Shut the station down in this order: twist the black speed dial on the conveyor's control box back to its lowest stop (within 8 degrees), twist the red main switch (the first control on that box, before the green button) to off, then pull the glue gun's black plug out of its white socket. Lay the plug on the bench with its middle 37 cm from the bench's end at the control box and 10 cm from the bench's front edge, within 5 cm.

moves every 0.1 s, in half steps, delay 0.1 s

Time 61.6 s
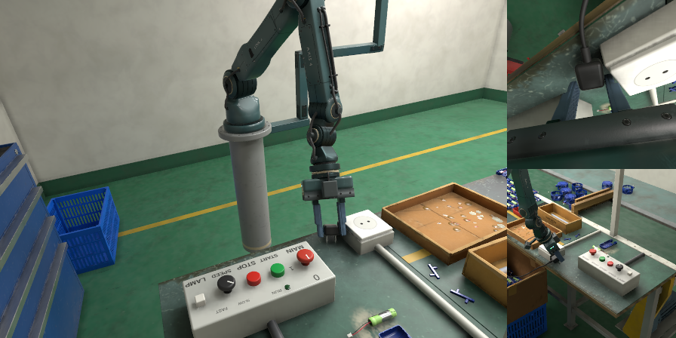C527 R530612389501586450600498498039

hold
R500500500500500500493
hold
hold
hold
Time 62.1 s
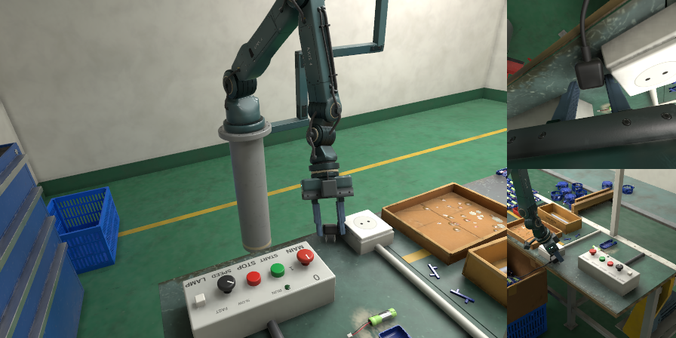C527 R530612390501586450600498498039

hold
R500500500500500500493
hold
R500500500500500500493
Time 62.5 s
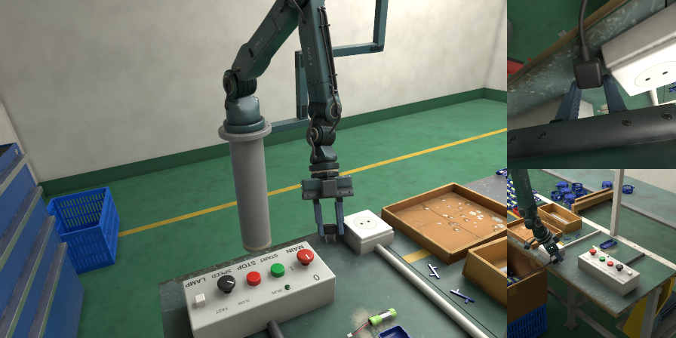C527 R530612390501586450600498498033

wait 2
R500498496504500500500
R497496492509498499500
R495496485513496499500
R493498480517494500500
R493500474523492502500
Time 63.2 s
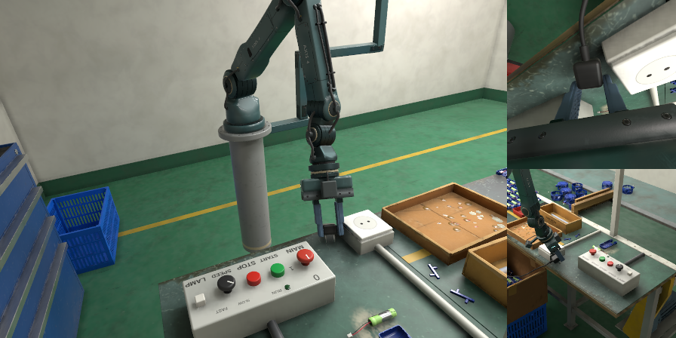C527 R530611389501588453600498498033

R494502472526488504500
R494504472528488504500
R494506472528490504500
R495504474526492504500
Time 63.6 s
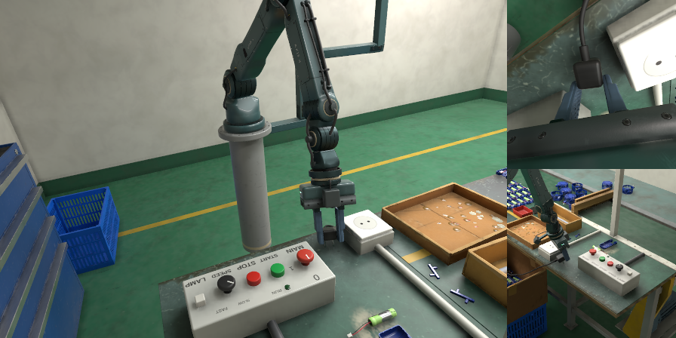C527 R528612384502595470600500506033

R497504480522492504500
R499502487515494501500
R499504491508496501500
R499502497502498501500
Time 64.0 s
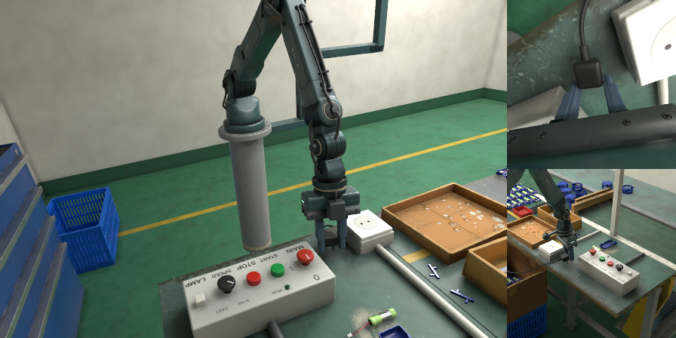C527 R528613380501599484599501511033

R501504503
hold
R499500502498500499500
hold
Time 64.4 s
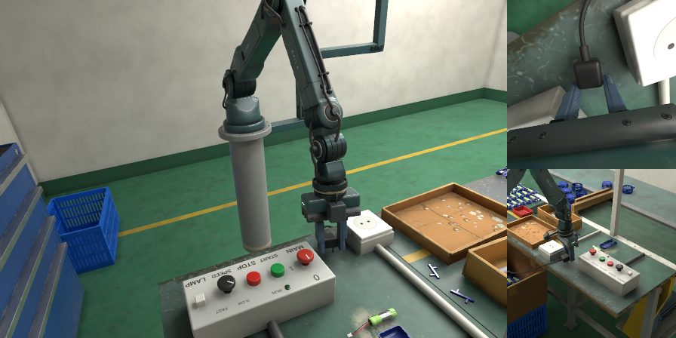C527 R527613379501599485599501512033

R500500500
hold
R500502500
hold
R499504502
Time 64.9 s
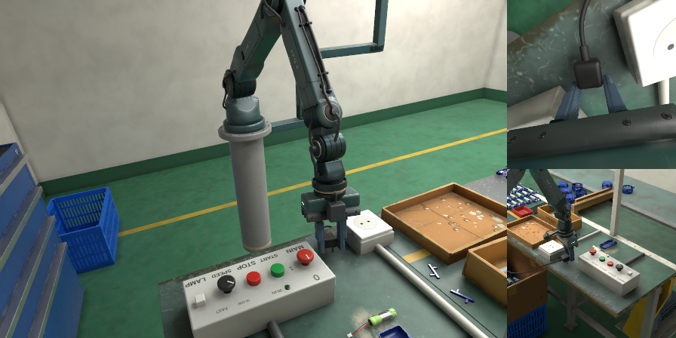C527 R527613379501599484599501512033

hold
hold
R499504502502500501514
R499504502502500501509
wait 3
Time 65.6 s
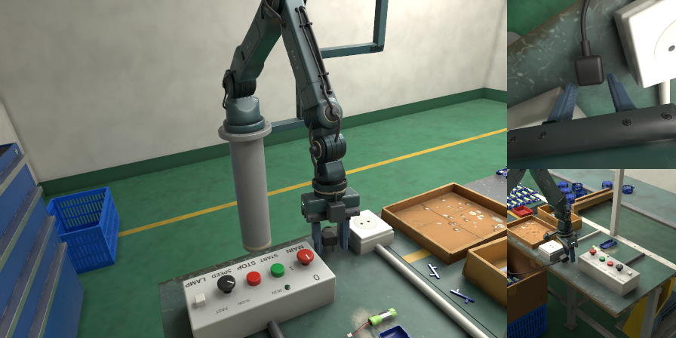C527 R527613380501599485599501512047

hold
hold
hold
hold
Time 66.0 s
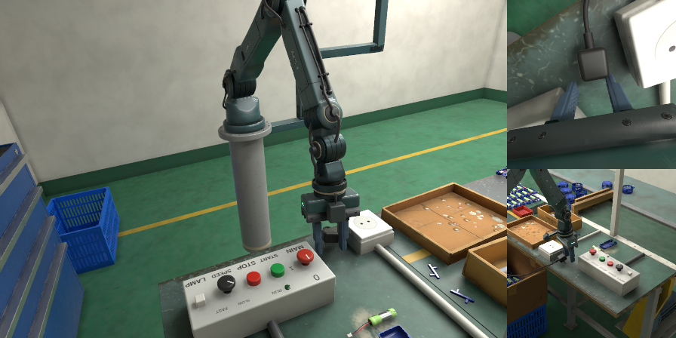C527 R527614380501599485599501512042

hold
hold
hold
hold
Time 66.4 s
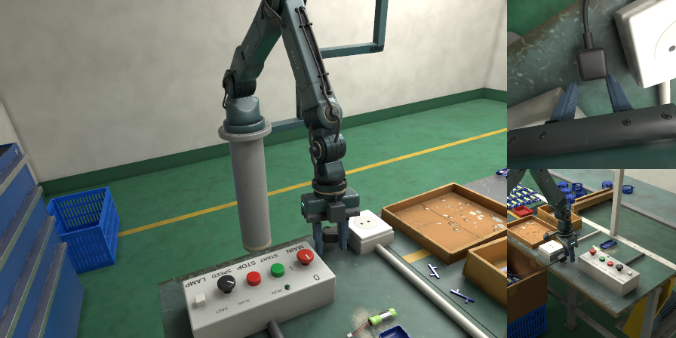C527 R527614380501599485599501512042

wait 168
R500500500500502500500
R504500500499510504500
R509498504498516506500
R509498510498514506500
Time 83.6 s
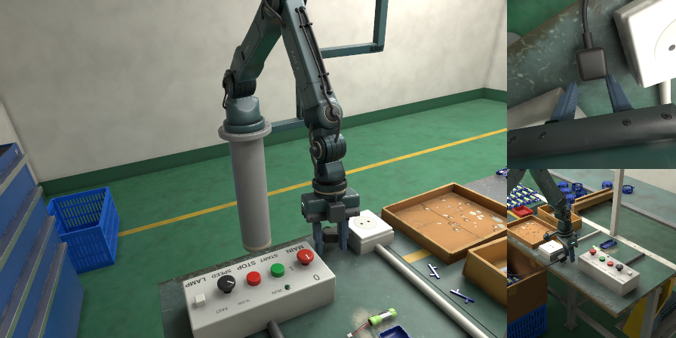C527 R527614380501599485599501511042

R504498517
R501498524
R500498528
R500498528
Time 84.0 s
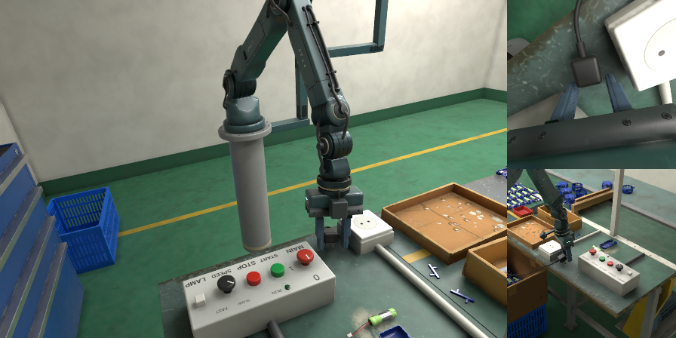C527 R529613383496599484600504503042

R498500521
R499500515
R498500510
hold
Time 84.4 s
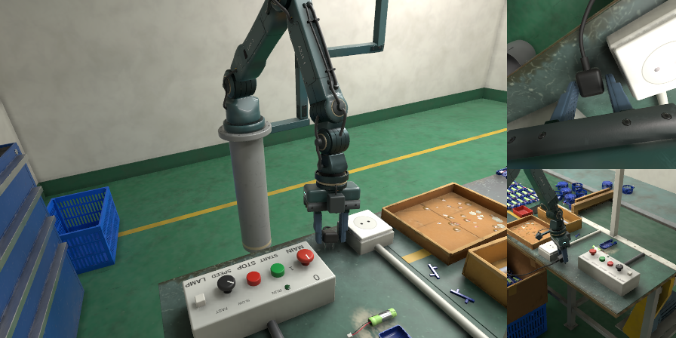C527 R529613387496599484600504503042

hold
R500500500
hold
hold
R500500500500500500497
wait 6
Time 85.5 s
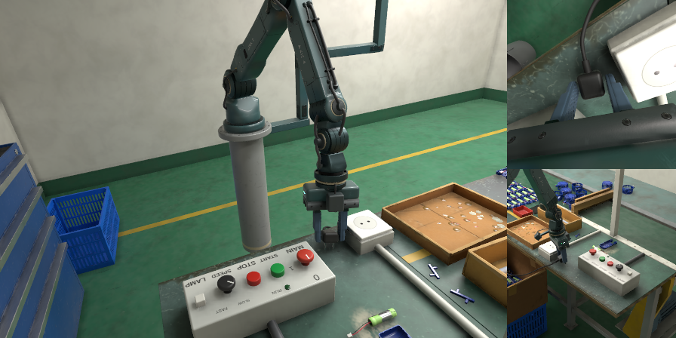C527 R528613388496599484600504503042

R500500500500500500497
hold
R500500500500500500497
hold
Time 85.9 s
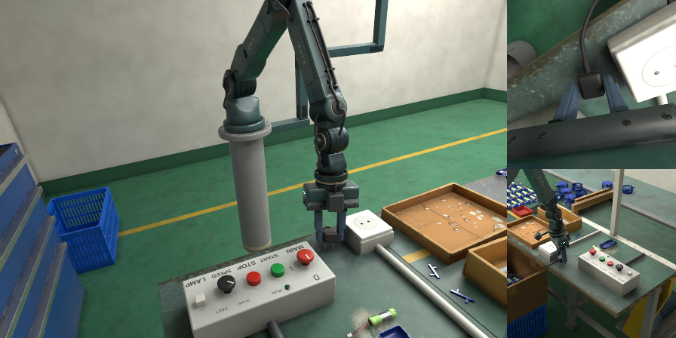C527 R528613388496599484600504503036

R500500500500500500497
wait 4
R498498493503500499500
R498498484504500495500
R496498477507498494500
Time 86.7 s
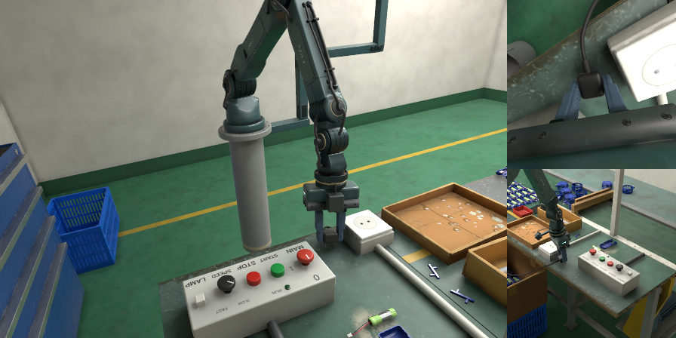C527 R528613387497599485600504503033

R496498477506498496500
hold
R499500497
R500502506
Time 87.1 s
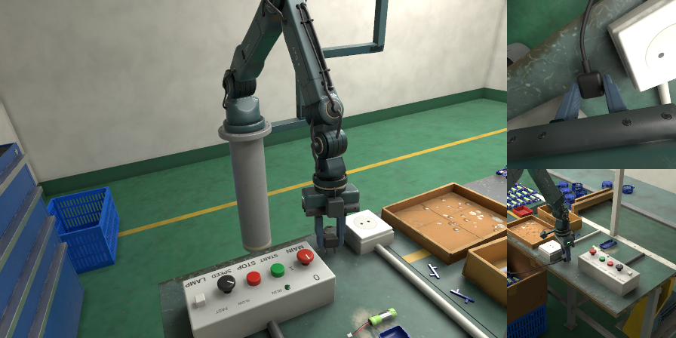C527 R528612383500599488600501504033

R502502507
R502500505
hold
hold
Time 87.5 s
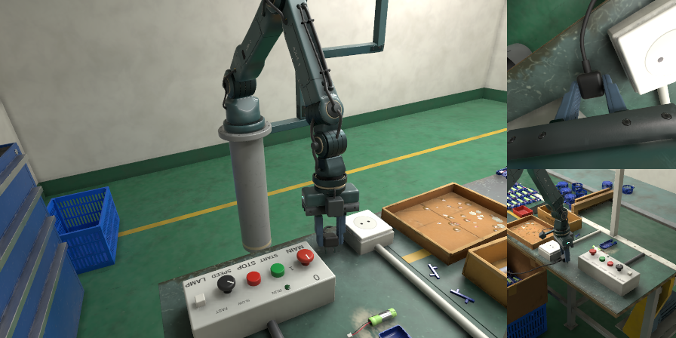C527 R528613385499599488600501504033

hold
hold
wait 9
R500500500501500498513
hold
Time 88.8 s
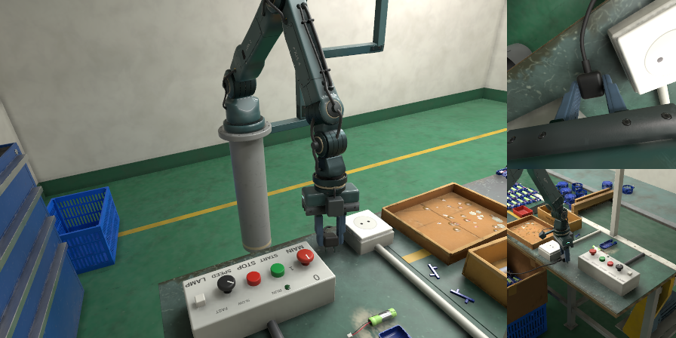C527 R528613385499599488600501504033

hold
hold
hold
hold
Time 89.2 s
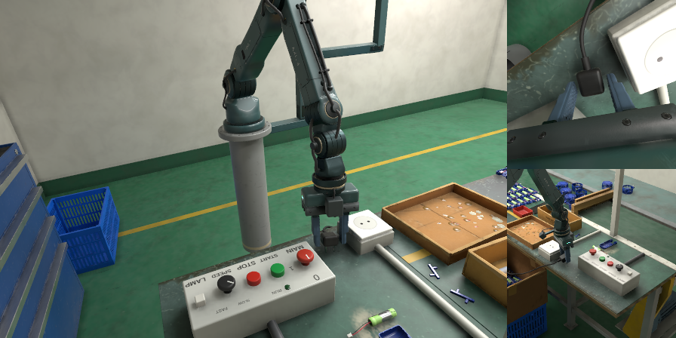C527 R528613385500599488600500504046

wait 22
R500482500
R501460503500500500534
R500434506
R499418508
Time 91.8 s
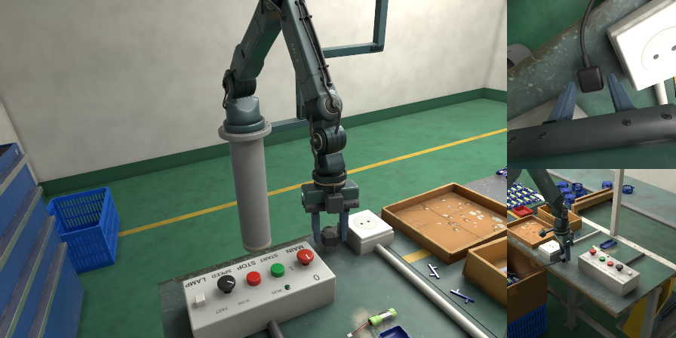C527 R528609385500599488600500504046

R498410510
R499408508
R499410508
R499412508
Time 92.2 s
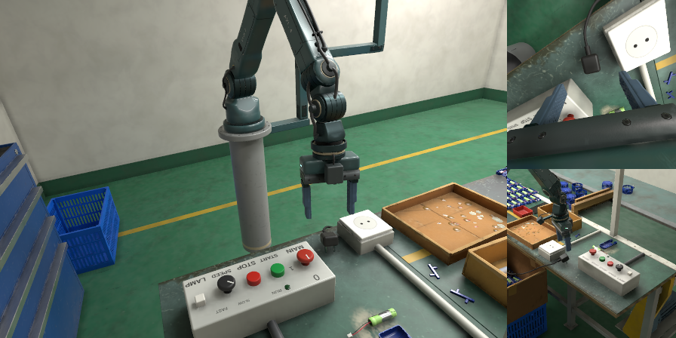C527 R528593386500599488600500504080

R502426507
R502444505
R502468501
R500486500
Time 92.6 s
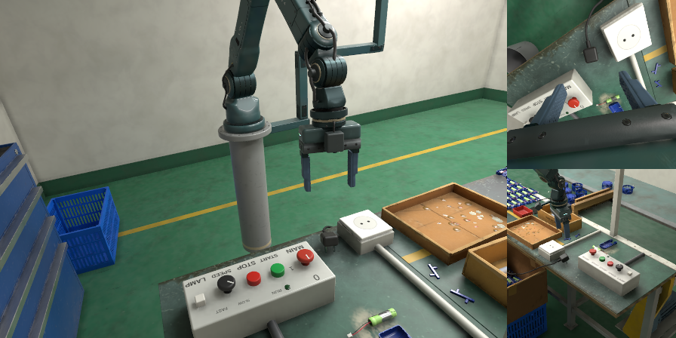C527 R528578388500599488600500504080

hold
hold
hold
hold
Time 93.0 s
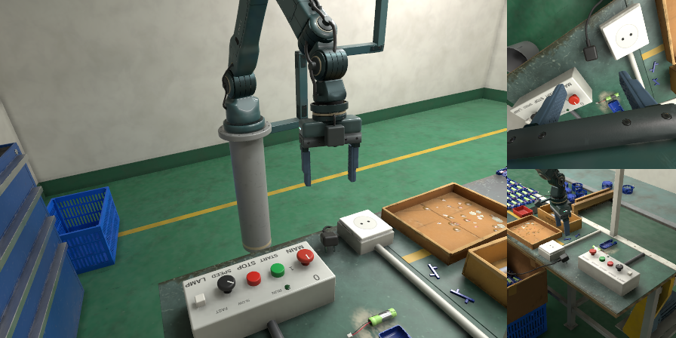C527 R528576388500599488600500504080

hold
hold
hold
hold
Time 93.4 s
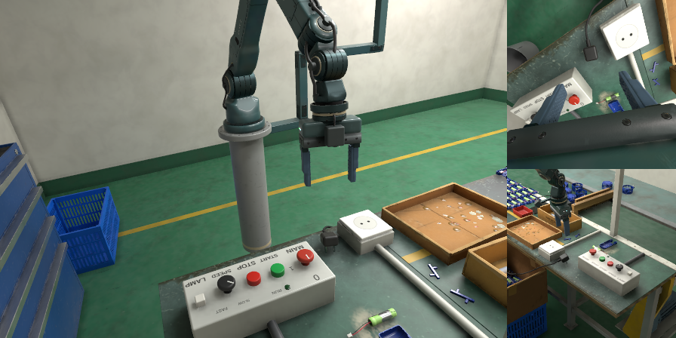C527 R528576388500599488600500504080

hold
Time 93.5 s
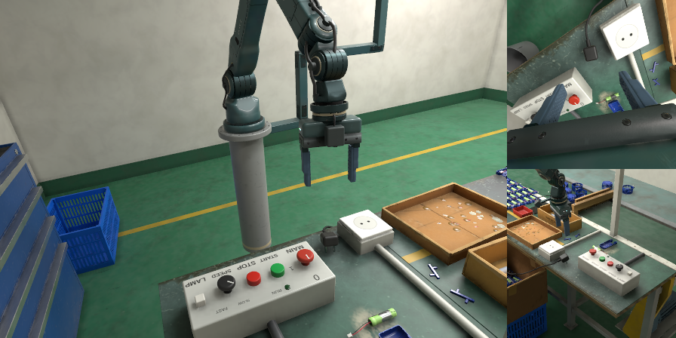C527 R528576388500599488600500504080

hold
hold
hold
hold
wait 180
done
